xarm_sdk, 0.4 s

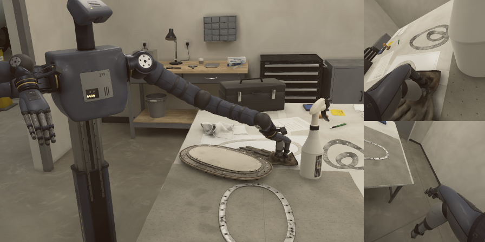R 400 -280 352, 0 0 -100, 100 0 0, 96, tips 15 -12 123, 21 106 124, 4 106 125, -13 107 122, -28 104 102. L 508 674 30, 8 2 -100, -4 -100 -2, 0, tips 16 -38 125, 21 -50 126, 5 -48 126, -13 -48 122, -28 -49 110. Camera 1464 -494 719, -79 52 -32, 56 82 -4
right.set_servo_cartesian([399.6, -280.4, 352.4, -179.9, 0.0, 90.0])
right.set_gripper_position(850)
right.move_thumb(15.0, -12.0, 123.1)
right.move_index(21.1, 105.6, 124.2)
right.move_middle(4.0, 106.3, 125.3)
right.move_ring(-12.5, 106.7, 121.6)
right.move_little(-28.1, 104.4, 102.2)
left.set_servo_cartesian([508.4, 674.5, 29.5, -178.8, -4.4, -2.4])
left.set_gripper_position(0)
left.move_thumb(15.7, -37.8, 124.8)
left.move_index(21.3, -50.4, 125.7)
left.move_middle(5.1, -47.9, 125.6)
left.move_ring(-13.1, -48.2, 121.6)
left.move_little(-27.5, -49.4, 109.6)

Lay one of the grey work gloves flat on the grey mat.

right.set_servo_cartesian([399.4, -280.4, 352.4, -180.0, 0.0, 90.0])
right.move_thumb(14.9, -12.0, 123.1)
left.set_servo_cartesian([484.4, 679.4, 96.2, -178.8, -4.4, -2.4])
left.move_thumb(21.7, -81.8, 99.3)
left.move_index(18.3, -25.8, 113.1)
left.move_middle(5.1, -34.9, 118.6)
left.move_ring(-12.8, -47.7, 121.5)
left.move_little(-27.3, -50.3, 109.5)
